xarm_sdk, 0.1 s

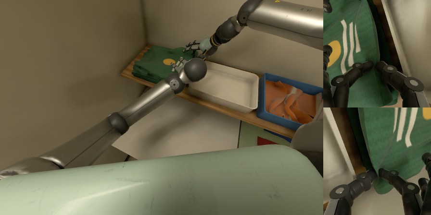R 705 -280 1231, 46 28 -84, 47 73 49, 0, tips 0 -9 145, 23 77 145, 0 8 147, -23 78 145. L 569 -189 1227, 68 -15 -72, -65 -57 -50, 2, tips 0 7 144, 23 -78 145, 0 -12 148, -23 -88 140. Base. Head -6 59. Camera 124 -11 1652, 51 -6 -86, -11 -99 0
right.set_servo_cartesian([704.8, -279.6, 1231.2, 149.7, 11.8, 140.8])
right.set_gripper_position(0)
right.move_thumb(0.0, -8.8, 145.2)
right.move_index(23.0, 77.2, 145.1)
right.move_middle(0.0, 7.7, 147.2)
right.move_ring(-23.0, 77.9, 144.8)
left.set_servo_cartesian([569.1, -189.3, 1227.3, -145.1, -29.1, -67.9])
left.set_gripper_position(11)
left.move_thumb(0.0, 6.9, 144.4)
left.move_index(23.0, -77.5, 145.5)
left.move_middle(0.0, -12.4, 147.6)
left.move_ring(-23.0, -88.4, 140.4)
base.move(0.0, 0.0, 0.0)
head.move(-6.3, 58.8)

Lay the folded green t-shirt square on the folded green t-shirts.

right.set_servo_cartesian([703.2, -282.2, 1231.0, 149.2, 11.4, 140.7])
right.move_thumb(0.0, 23.5, 122.8)
right.move_index(23.0, 78.0, 145.2)
right.move_middle(0.0, -40.4, 106.9)
right.move_ring(-23.0, 77.6, 144.5)
left.set_servo_cartesian([567.3, -192.0, 1227.2, -144.8, -28.6, -68.0])
left.set_gripper_position(0)
left.move_thumb(0.0, -7.7, 137.1)
left.move_index(23.0, -77.2, 145.7)
left.move_middle(0.0, 14.8, 134.2)
left.move_ring(-23.0, -88.1, 140.9)
base.move(0.1, 0.0, 0.0)
